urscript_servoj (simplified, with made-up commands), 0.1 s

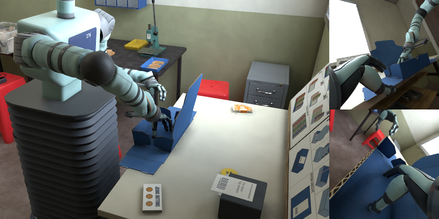R joints 98 41 -117 107 31 -19 62, 439 -15 793, 16 0 -99, 21 98 3, 81, tips 12 -9 102, 18 82 106, 3 90 105. L joints -20 23 1 120 120 -49 -46, 340 183 827, 34 -75 -57, -70 21 -68, 50, tips 12 -7 104, 17 -70 105, 4 -70 105. Torso joints 221. Base. Camera 802 -1000 1462, -30 83 -47, 94 35 2
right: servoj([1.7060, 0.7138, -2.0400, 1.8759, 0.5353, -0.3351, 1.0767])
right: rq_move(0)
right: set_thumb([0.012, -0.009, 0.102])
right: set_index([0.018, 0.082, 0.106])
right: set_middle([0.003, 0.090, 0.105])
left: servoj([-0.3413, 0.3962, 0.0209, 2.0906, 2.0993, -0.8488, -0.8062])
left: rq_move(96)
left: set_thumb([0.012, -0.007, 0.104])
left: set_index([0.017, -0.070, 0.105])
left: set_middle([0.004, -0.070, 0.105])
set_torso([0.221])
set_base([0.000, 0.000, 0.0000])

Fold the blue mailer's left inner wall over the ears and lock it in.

right: servoj([1.6829, 0.6978, -2.0455, 1.8534, 0.5264, -0.3323, 1.0709])
right: rq_move(41)
right: set_thumb([0.017, -0.007, 0.102])
right: set_index([0.021, 0.075, 0.107])
left: servoj([-0.3575, 0.3506, 0.0729, 2.0672, 2.2009, -0.9643, -0.9938])
left: rq_move(95)
left: set_thumb([0.012, -0.008, 0.104])
set_base([0.000, 0.000, -0.0003])
